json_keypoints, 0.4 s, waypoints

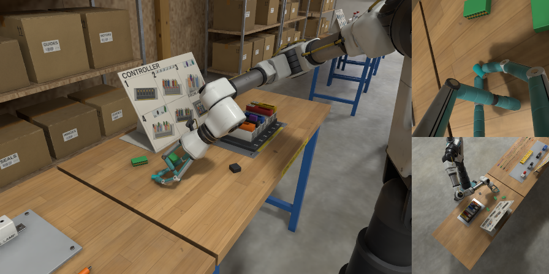R 590 -156 877, 69 9 -72, -72 -9 -69, 38, tips 0 53 154, 11 4 197, -11 3 197. Base. Camera 288 504 1398, 20 -86 -48, -97 -24 2
{"arm": {"points": [507.4, -166.4, 963.6, 610.7, -153.5, 897.3, 569.1, -158.9, 856.9], "thumb": [0.0, 53.4, 154.0], "index": [11.1, 3.6, 197.4], "middle": [-11.0, 3.5, 197.1]}, "base": [0.0, 0.0, 0.000]}

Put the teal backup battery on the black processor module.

{"arm": {"points": [475.0, -215.3, 1030.3, 571.5, -201.6, 957.0, 541.1, -212.0, 927.9], "thumb": [0.0, 53.5, 153.9], "index": [0.0, 2.4, 194.2], "middle": [0.0, 1.8, 193.5]}, "base": [0.0, -0.1, 0.000]}
